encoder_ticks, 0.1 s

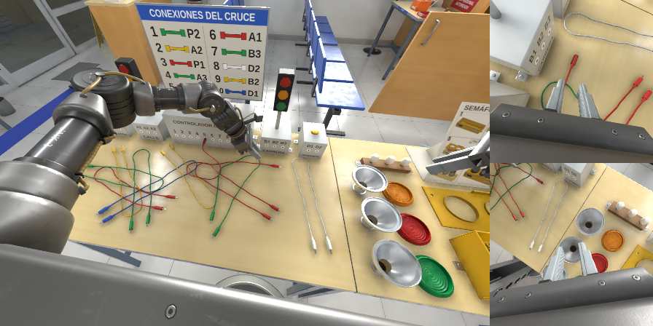R joints 143 71 -124 127 -68 18 -76, 442 -374 298, 30 30 -91, 71 -71 0, 26. L joints 88 21 -105 82 -43 10 -107, 603 41 86, 8 -53 -84, -99 -15 0, 25. Torso joints 729. Base. Camera 125 12 619, 62 10 -78, 16 -99 0
3679,2854,633,3495,1272,2253,1188,26,3045,2289,857,2985,1557,2167,829,25,729,0,0,2048

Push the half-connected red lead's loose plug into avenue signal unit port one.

3679,2853,633,3497,1272,2254,1192,26,3032,2215,821,2878,1566,2265,707,25,729,0,0,2048
